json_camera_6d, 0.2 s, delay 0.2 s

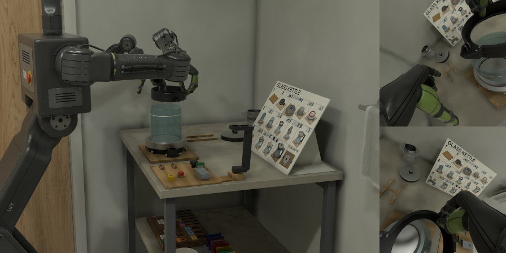R -15 -137 2113, -10 95 30, 99 6 12, 0, tips 15 41 124, 18 54 125, 4 53 125, -12 46 120, -27 50 109. L -152 -148 2294, -3 97 25, -99 1 -12, 72, tips 16 12 123, 15 -105 124, 6 -44 74, -10 -40 66, -21 -39 59. Base. Camera 623, 0 -97 -24
{"right": {"position": [-0.015, -0.137, 2.113], "rotation": [-0.099, -0.309, 0.946, 0.990, 0.063, 0.124], "gripper": 0.000, "thumb": [0.015, 0.041, 0.124], "index": [0.018, 0.054, 0.125], "middle": [0.004, 0.053, 0.125], "ring": [-0.012, 0.046, 0.120], "little": [-0.027, 0.050, 0.109]}, "left": {"position": [-0.152, -0.148, 2.294], "rotation": [0.121, 0.252, -0.960, -0.992, 0.006, -0.123], "gripper": 0.072, "thumb": [0.016, 0.012, 0.123], "index": [0.015, -0.105, 0.124], "middle": [0.006, -0.044, 0.074], "ring": [-0.010, -0.040, 0.066], "little": [-0.021, -0.039, 0.059]}, "base": [0.000, 0.000, 0.000]}

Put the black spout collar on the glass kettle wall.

{"right": {"position": [-0.030, -0.123, 2.124], "rotation": [-0.100, -0.309, 0.946, 0.990, 0.068, 0.126], "gripper": 0.000, "thumb": [0.014, 0.069, 0.110], "index": [0.020, 0.036, 0.116], "middle": [0.004, 0.045, 0.121], "ring": [-0.012, 0.045, 0.120], "little": [-0.027, 0.050, 0.109]}, "left": {"position": [-0.152, -0.148, 2.294], "rotation": [0.121, 0.252, -0.960, -0.992, 0.007, -0.123], "gripper": 0.071, "thumb": [0.016, 0.012, 0.123], "index": [0.015, -0.105, 0.124], "middle": [0.006, -0.044, 0.074], "ring": [-0.010, -0.040, 0.066], "little": [-0.021, -0.039, 0.059]}, "base": [0.000, 0.000, 0.000]}
